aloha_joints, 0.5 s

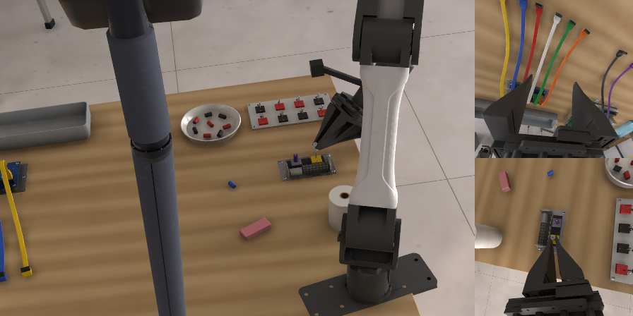R joints -31 35 95 77 60 46, 354 -346 41, -8 64 -77, 99 11 -2, 7. L joints 2 24 77 79 92 -1, 396 297 113, 1 4 -100, 4 100 4, 75. Camera -633 54 925, 74 -19 -65, -31 -95 -8
[0.029, 0.418, 1.348, 1.372, 1.606, -0.009, 1.00, -0.543, 0.611, 1.661, 1.346, 1.045, 0.796, 0.09]

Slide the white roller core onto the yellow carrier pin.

[0.029, 0.418, 1.348, 1.372, 1.606, -0.009, 1.00, -0.543, 0.620, 1.665, 1.340, 1.045, 0.793, 0.03]
